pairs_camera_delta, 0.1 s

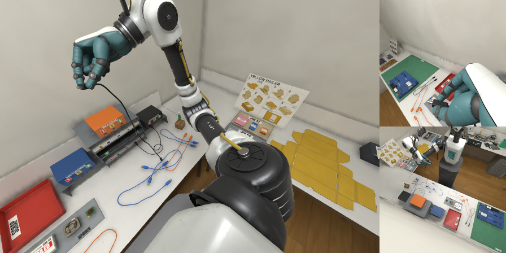R -234 -100 285, -17 98 -8, -98 -16 12, 0, tips 15 36 125, 16 57 126, 6 45 62, -10 44 56, -22 42 51. Base. Head -50 48. Camera 748, 0 -67 -75

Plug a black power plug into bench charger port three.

position x=+0 y=+0 z=+0 grip=+1 thumb thumb_x=+2 thumb_y=+15 thumb_z=-5 index index_x=+2 index_y=-14 index_z=-5 middle middle_x=+0 middle_y=+0 middle_z=+0 ring ring_x=+0 ring_y=+0 ring_z=+0 little little_x=+0 little_y=+0 little_z=+0 | head pan=+0.2 tilt=+0.0
